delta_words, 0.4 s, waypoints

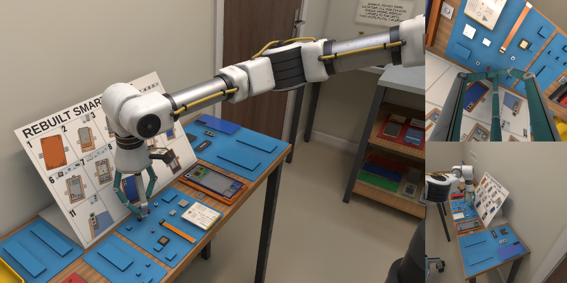R -172 587 589, 0 100 0, -57 0 -82, 1, tips 0 -4 199, 9 3 199, -7 3 200. Base. Camera 612, 1 54 84, 100 -1 0

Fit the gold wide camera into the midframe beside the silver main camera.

R right 40 up 30 away 50 tipaway 0 close 1t500502499i494498498m507497497 B500500500
